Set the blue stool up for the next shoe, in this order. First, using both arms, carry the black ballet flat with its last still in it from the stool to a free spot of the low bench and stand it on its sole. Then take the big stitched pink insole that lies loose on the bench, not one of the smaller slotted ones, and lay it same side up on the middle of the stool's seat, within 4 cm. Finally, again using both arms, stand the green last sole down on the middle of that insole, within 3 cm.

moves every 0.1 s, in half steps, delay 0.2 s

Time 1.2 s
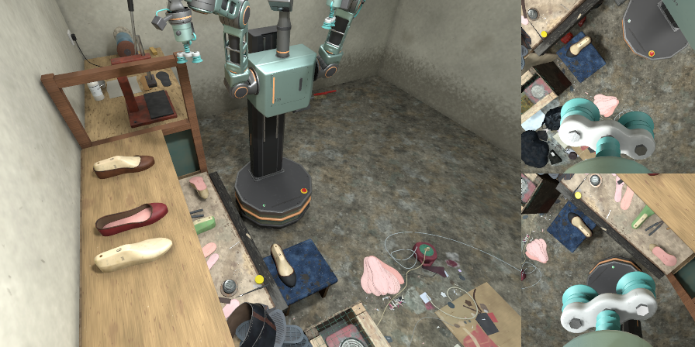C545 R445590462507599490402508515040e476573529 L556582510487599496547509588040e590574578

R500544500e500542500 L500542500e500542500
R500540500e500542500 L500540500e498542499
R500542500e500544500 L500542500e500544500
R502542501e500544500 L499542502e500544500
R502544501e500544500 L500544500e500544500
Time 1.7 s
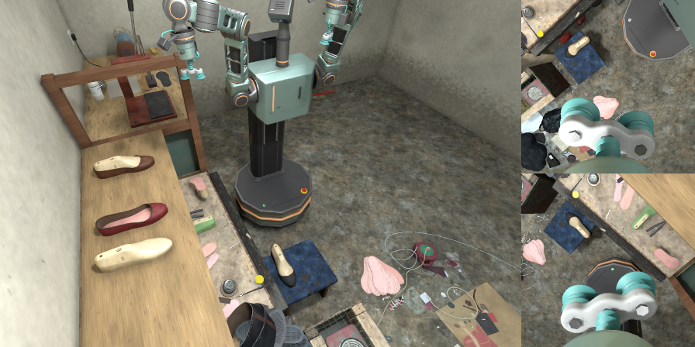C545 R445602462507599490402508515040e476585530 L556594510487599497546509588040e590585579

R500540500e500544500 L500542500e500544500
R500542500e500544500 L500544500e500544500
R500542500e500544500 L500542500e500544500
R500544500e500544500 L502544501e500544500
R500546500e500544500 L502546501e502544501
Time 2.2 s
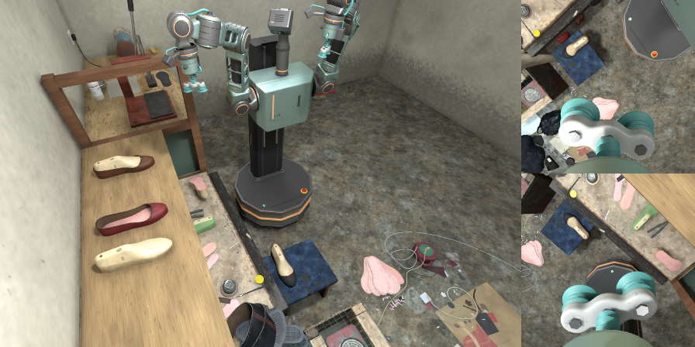C545 R445614462507599490402508515040e476596530 L556606510487599496546509588040e590597579

R500544500e500544500 L500544500e500544500
R500542500e500544500 L500542500e498544499
R499542502e500544500 L500542500e498544499
R499544502e502542501 L500544500e500542500
R502544501e502542501 L500544500e502542501
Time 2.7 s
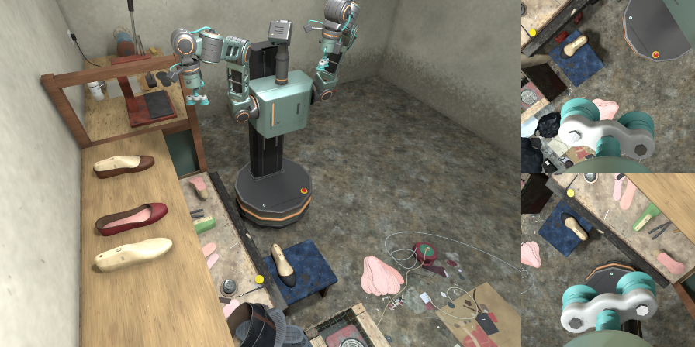C545 R445625462507599490402508515040e476607530 L556617510487599496546509588040e590608579

R502542501e500542500 L502542501e500542500
R500540500e500544500 L500540503e500544500
R500544500e500544500 L499544502e500544500
R500544500e500544500 L500542500e500544500
R500542500e501544498 L500542500e500544497
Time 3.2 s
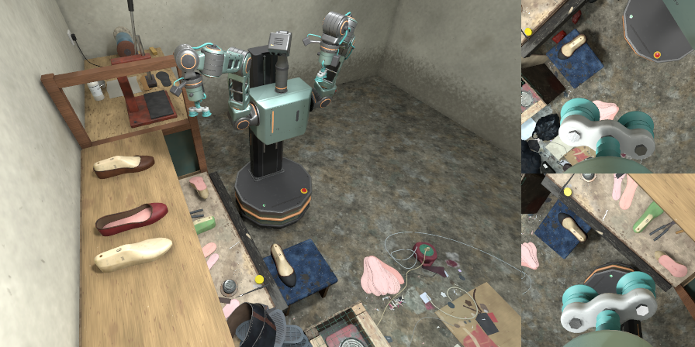C545 R445636462506599490402508515040e476619530 L556628510487599496546509588040e590619579

R500542500e500544500 L500544500e500544500
R500540500e500544500 L500542500e498544499
R500546500e500544500 L500544500e500544500
R500544500e501544498 L500542500e500544500
R502542501e500542500 L500542500e500542500
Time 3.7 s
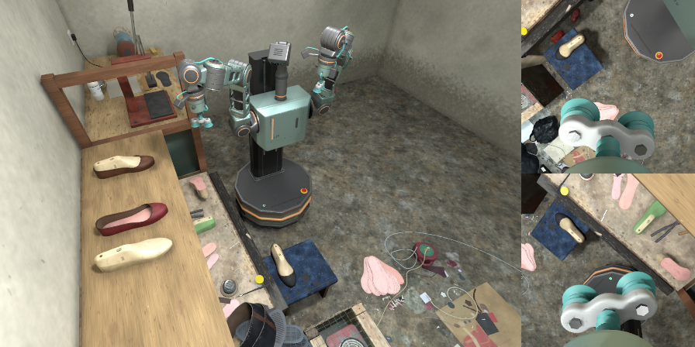C545 R445648462506599490402508515040e476630530 L556639510487599496546509588040e590631579

R502540501e500542500 L500540500e500542500
R500542500e500542500 L500544500e500542500
R500542500e500544500 L500542500e500542500
R500542500e500542500 L500540500e500542500
R500542500e500542500 L502542501e500542500
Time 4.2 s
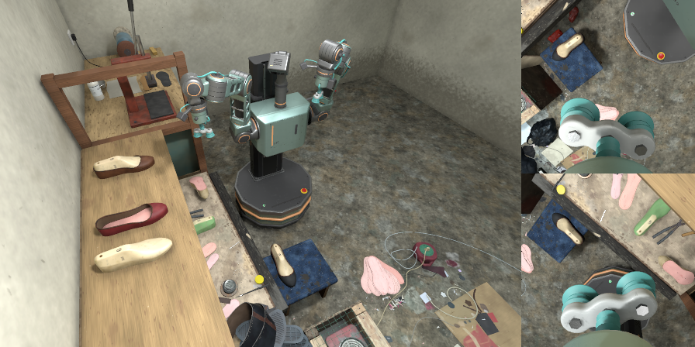C545 R445659462507599490402508515040e476641530 L556651510487599496546509588040e590642579

R500542500e500542500 L502544501e502542501
R500542500e500542500 L500544500e500542500
R500540500e500542500 L500540500e498542499
R499538502e501542498 L500536500e500544497
R499534502e502544497 L499532502e499544494
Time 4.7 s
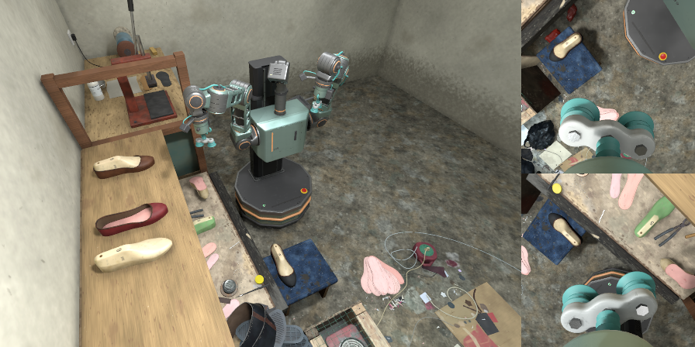C545 R445670462507599490402508515040e476652530 L556662510487599496546509588040e590653579

R502526501e502540497 L500528500e498540493
R500520500e501528498 L500522500e498528496
R500514500e500516500 L500514500e498516499
hold
hold
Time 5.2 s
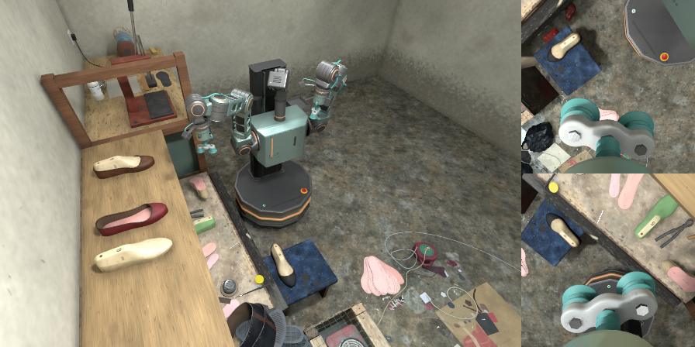C545 R445677462506599490402508515040e476662529 L556669510487599496546509588040e590663578

hold
L502502501
hold
hold
R500506500e500506500 L500506500e500506500
R500520500e500518500 L500518500e500520500
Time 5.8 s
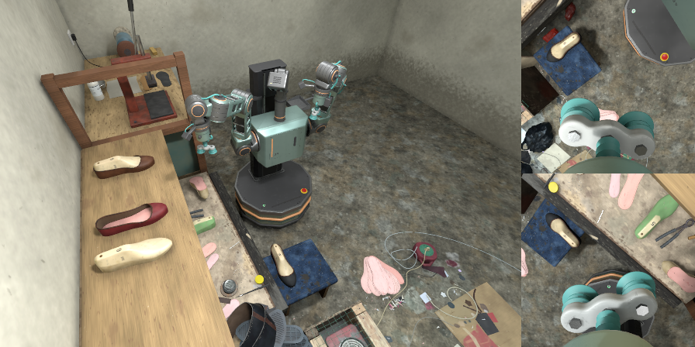C545 R445678462507599490402508515040e476663529 L556669510487599496546509588040e590664578

R500534500e500534500 L500534500e500534500
R500548500e499542502 L500548500e502542501
R500556500e499542504 L500558500e502542507
R500552500e499542504 L500552500e502542504
R502544501e500542500 L500542500e500542500
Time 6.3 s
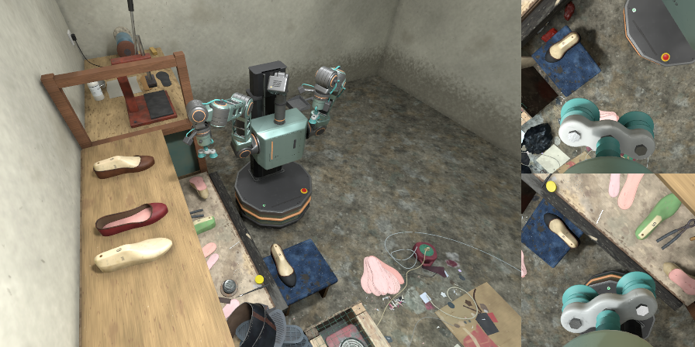C545 R445684462507599490402508515040e476669529 L556676510487599496547509588040e590669578

R500540500e500542500 L500538500e498542499
R500540500e500542500 L500542500e500542500
R500542500e500542500 L500544500e500542500
R502542501e500542500 L500542500e500542500
R500540500e500542500 L500540500e500542500
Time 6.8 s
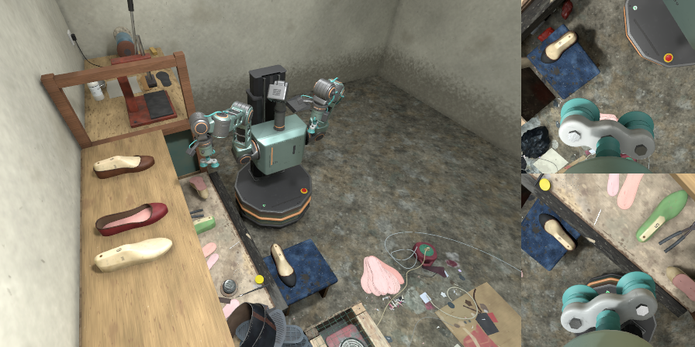C545 R445696462507599490402508515040e476680530 L556688510487599496546509588040e590680579

R500534500e502544497 L499534502e498544496
R500522500e502538494 L499522502e496540492
hold
hold
hold
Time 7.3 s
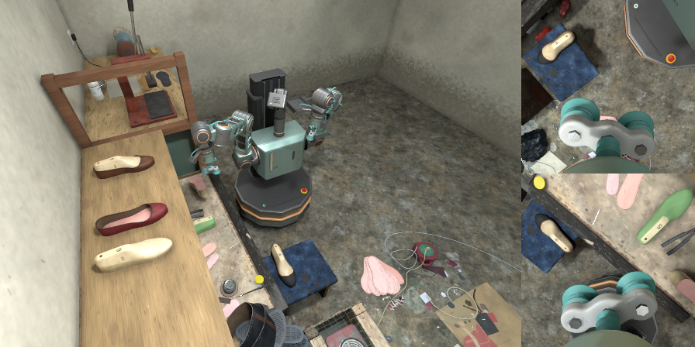C545 R445706462507599490402508515040e476691529 L556697510487599496546509588040e590691578

hold
hold
R520536488515486510500 L493508484511504512500
R543570475531472519500 L482518468521510525500
R560594461541462525500 L480530451528512532500
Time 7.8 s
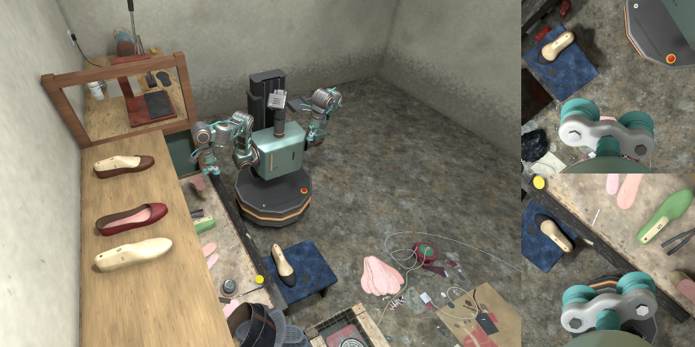C545 R445706462506599490401508515040e476691529 L555697510487599497547509588040e590692578

R560594463542460524500 L477532456529512534500
R563598466542458521500 L474538459530510537500
R566604463543454517500 L473550453530508539500
R567606461543454514500 L476560453527506540500
R567606461544452509500 L475566452526504538500
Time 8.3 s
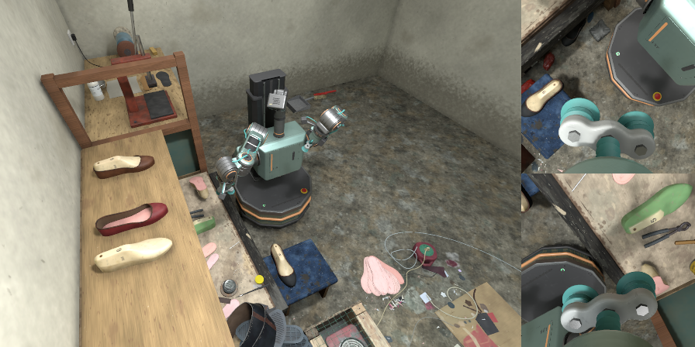C545 R461730453483595525403488479040e493700517 L550705499459588524553502585040e594703558

R568606463542452505500 L476574453524500537500
R570606464541452500500 L478582454524496537500
R570606464539454496500 L481590454522494536500
R569604465536454493500 L482598455521492535500
R569604465534456489500 L484606456518486532500
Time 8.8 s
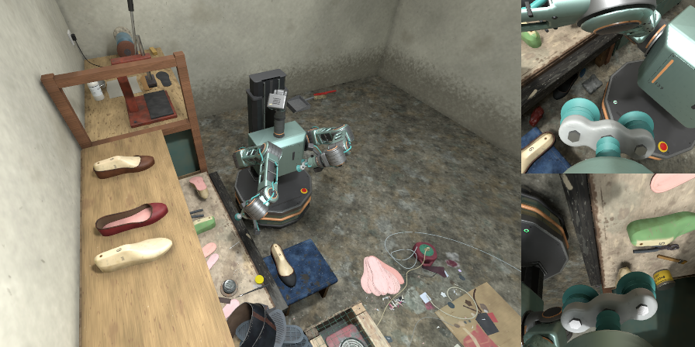C545 R479758443462579547423500437040e509717503 L543724487433562542554501584040e603720542

R570602467532456485500 L485612458516484531500
R570600467529456483500 L488618457513480528500
R567600467525458479500 L491624457513478526500
R565594470522460476500 L496624461509476520500
R564590472517462475500 L496626463509474515500
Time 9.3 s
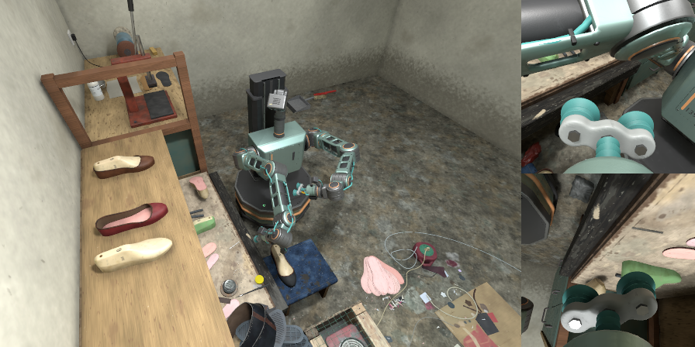C545 R497785434449569551455530416040e515736492 L539753475414534539541501591040e615743532

R561586475513464474500 L499626466508472512500
R560582476510466472500 L501628467507470508500
R557578479507468469500 L505626468503468505500
R556578481505468468500 L505628471504468501500
R552576483501470467500 L508628473502466497500
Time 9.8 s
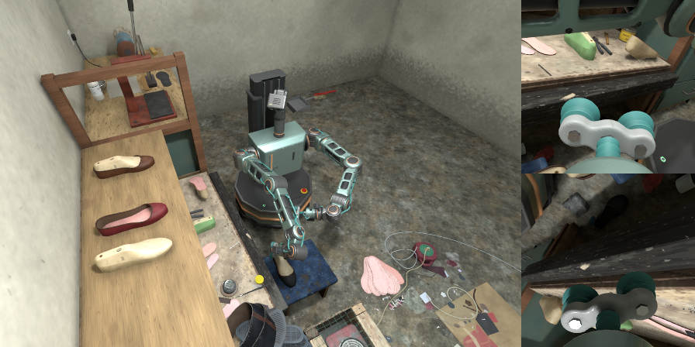C545 R514808427449574544494548412040e516753485 L539786466404521519518498598040e624765530

R551574484499472466500 L508628473501466493500e509546505
R548568488496474466500 L512626476500466490500
R546570491495476465500 L512628476500466487500
R542566493493480464500 L513626477500468484500
R539562496495482465500 L513618480499468482500
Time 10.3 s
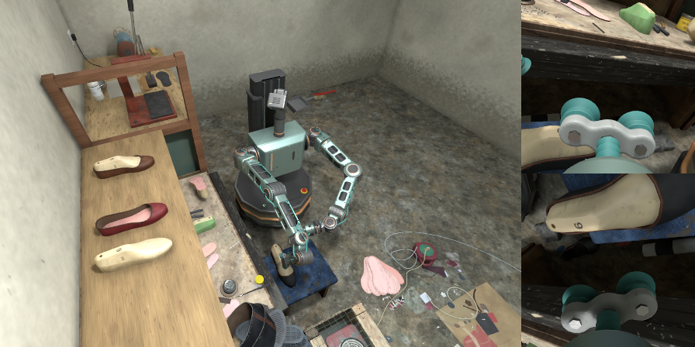C545 R527827423462586532530545416040e515762482 L541820459404525490489496599040e627779532

R534556499495484468500 L512608484499470482500
R528550500494488472500 L510594488500476484500
R516528500497494482500 L505556491500486490500
R506510499 L502520497499494494500
L500500500
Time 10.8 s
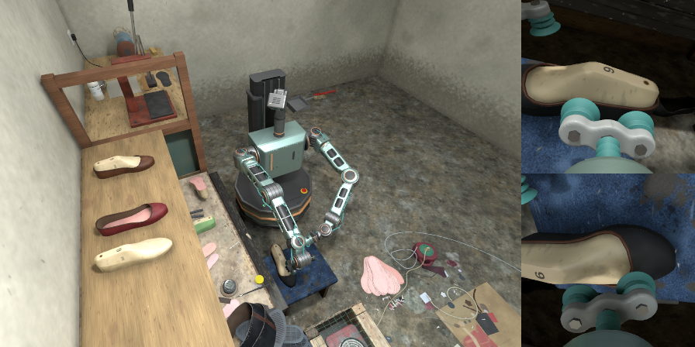C545 R536842422483595524552530420040e512763480 L544848454413538468465499594040e626790532

hold
L494502498500500500460
L466512485
L438524476
L433526475
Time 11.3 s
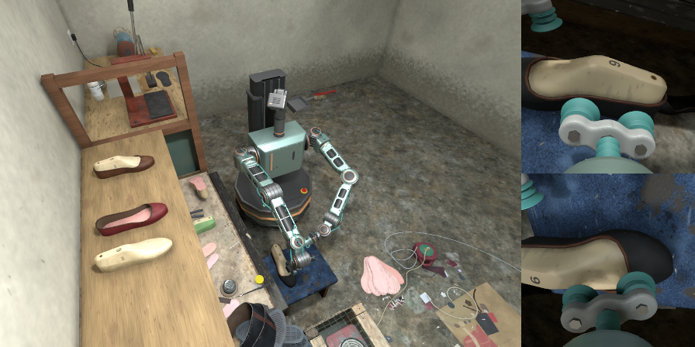C545 R536843422484596524553529420040e511763480 L543849454414539466463500593040e625791532

L449520480500498500500
L463516486
L472514488
L476510491
L482506493
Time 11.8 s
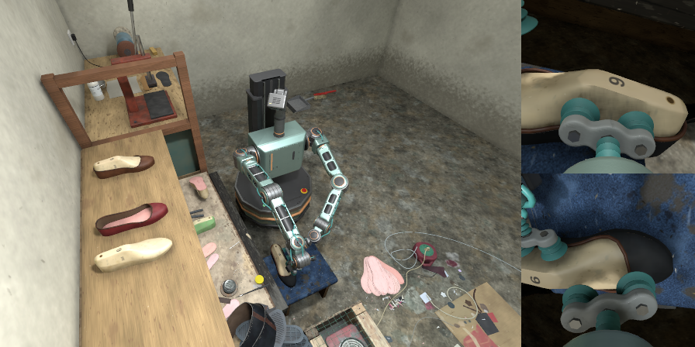C545 R536843422484596524553529420040e511763480 L529855448414539466463500593000e611797527

L490504497
R500500500
hold
hold
L482502503500486500500
L467500507500470500500
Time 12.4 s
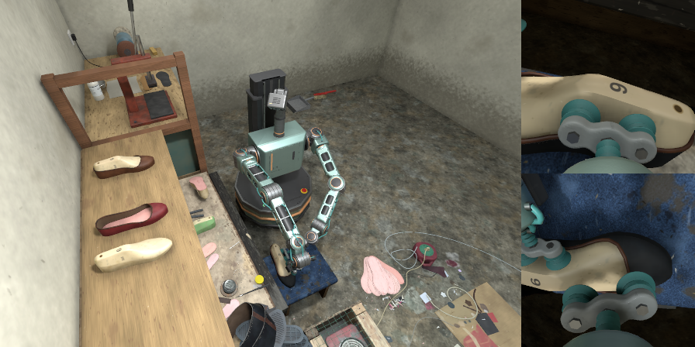C545 R536843422484596524553529420040e511763480 L527855447415539466463500593000e607798527

L456500511500464500500
L457502512499466502500
L471502510499480502500
L488502506
hold
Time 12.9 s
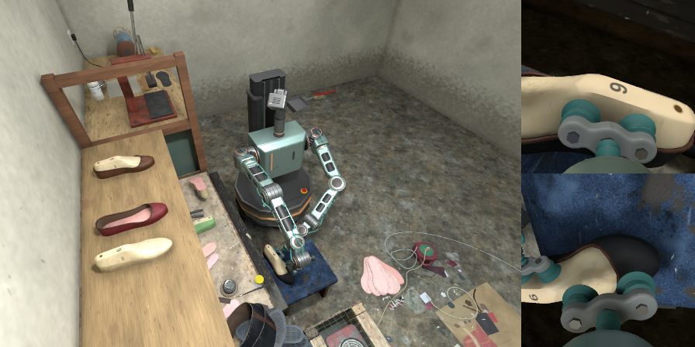C545 R536843422484596524553529420040e511763480 L518855449426539445441500580000e608800527

L499502502500500500500
hold
R497506498500498500460
R482532491500494500500
R471558485500492500500
R473564492500494500500
R485554503
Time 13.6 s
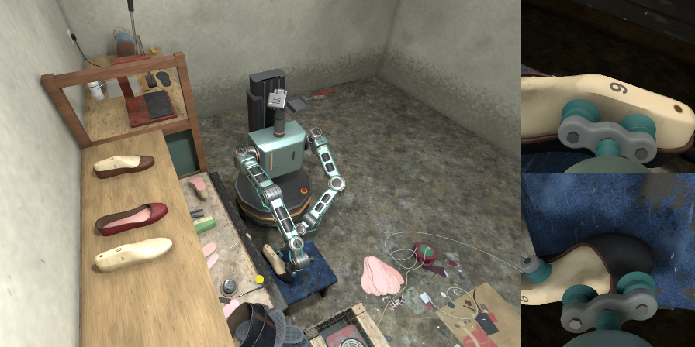C545 R533849421483596524555529422000e510768478 L517855449427539445440500580000e608800527

R491542508
R494534508
R497526507
R498520506
hold
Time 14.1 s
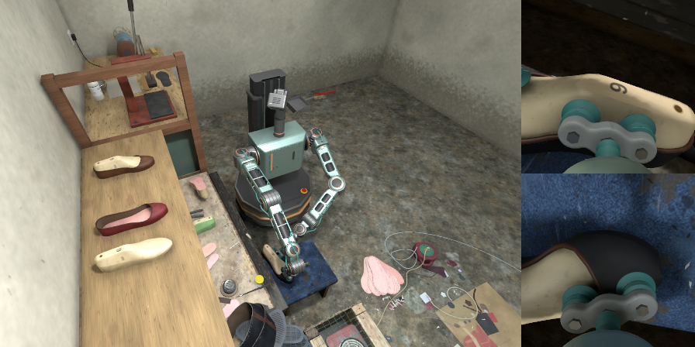C545 R531859422483596523556529423000e509773478 L517855449427539445440500580000e608800527

R499512502502498501500
hold
hold
R499494502508500506500 L500490500
R499478502512500510500 L503478500
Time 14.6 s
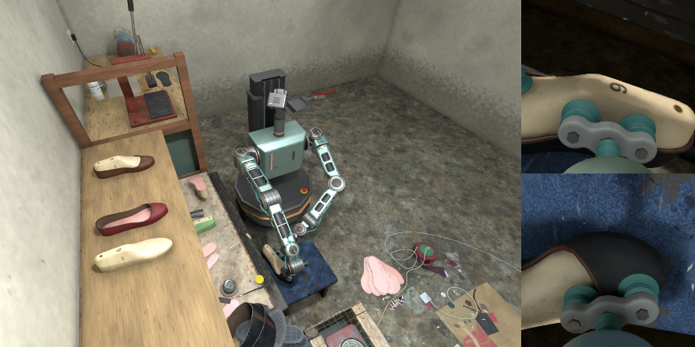C545 R530859422484596522557527422000e509772478 L518855449427539445440500580000e608800527

R501458508514500511500 L504462508
R502450517514500511500 L505454517
R503464515 L502466514
hold
L502496501
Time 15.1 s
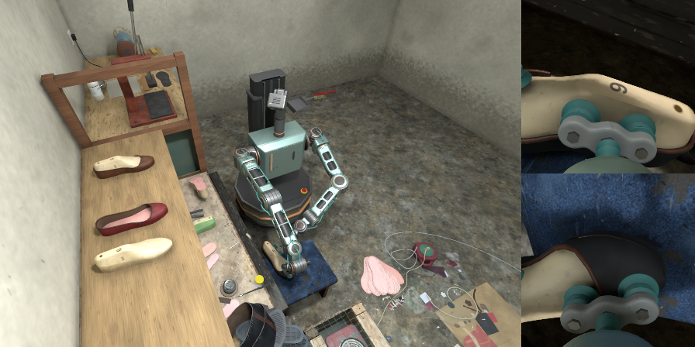C545 R531852424479593530554537424000e510772478 L518848451427539444440500580000e611796527

R499498502 L500498500
R499492504 L500492503
R499470517 L499470517
R499442533 L501442531
R498422542 L499422540
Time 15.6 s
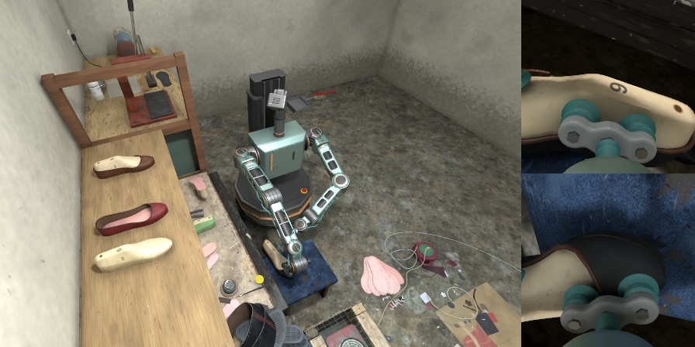C545 R531851425479593530554537425000e510770479 L518847452427539445440500580000e612795527

R495418545 L496418543
R491412549 L491412547
R486404553505500504500 L487406551
R478400554 L480402553500504500500
R470404553e486410550 L470406553
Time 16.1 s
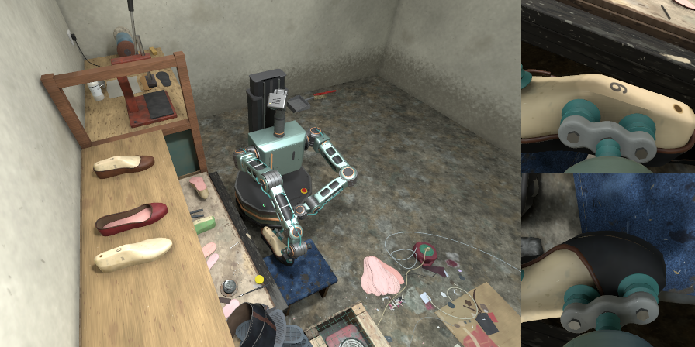C545 R530831436479593530554536424000e510744484 L517827463427539444439500580000e620782528

R462408551e482416555 L462412551
R450412550503502502500e476420555 L450414552
R435420546e469426552 L437422547500504500500
R421434542505502504500 L422436543
R408452534505502504500 L410456536500504500500
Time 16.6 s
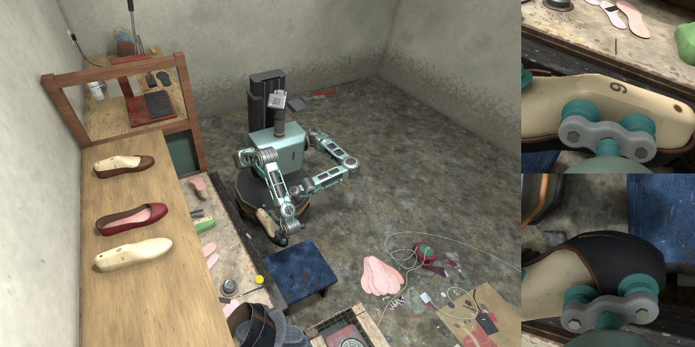C545 R520808449479593530553537423000e504719498 L508804477426539445441500580000e621765529

R399470527503504502500 L401472528499504502500
R394492517503504502500 L397494520500504500500
R392510511 L396510512500504500500
R395528503505502504500 L400528507500504500500
R403538499 L408538500500504500500
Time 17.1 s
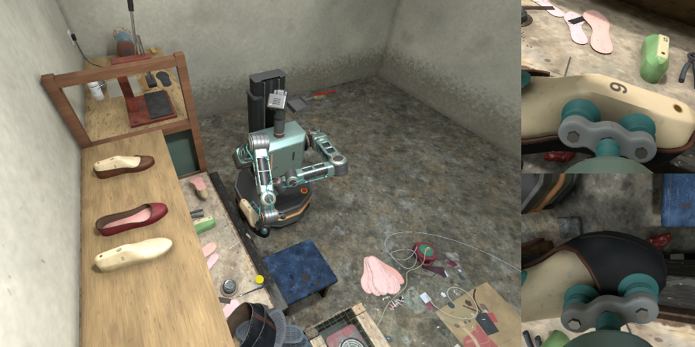C545 R495800457480593531551537422000e495706508 L483796484424539448443500582000e601757524

R423540497502502504500 L427540498
R447534499 L453536498
R473528499 L477530500
R488526498 L493524499
R498514499505498504500 L503514500
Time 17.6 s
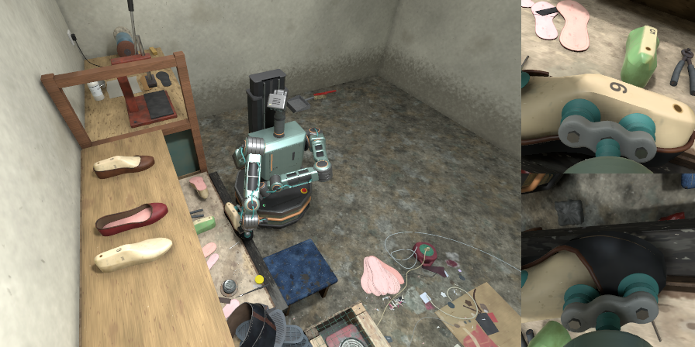C545 R476809457481593531549537421000e490708504 L464805485423539449445500584000e581764521

L503504500
R500502500
hold
L500504500502500501530
hold
L500504500501502498500
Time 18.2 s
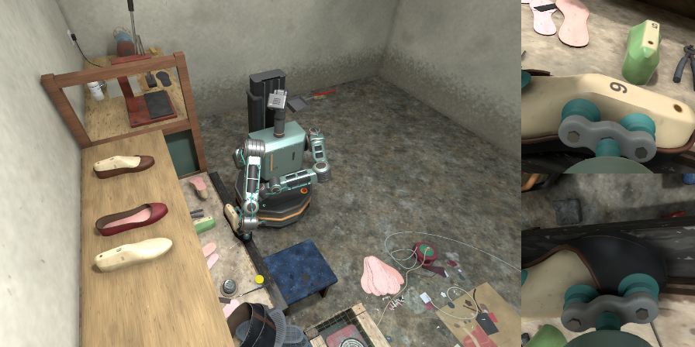C545 R475811457481593531549537421000e490709502 L464808485423539449445501583000e580766521

hold
hold
L500498500
hold
L506496502
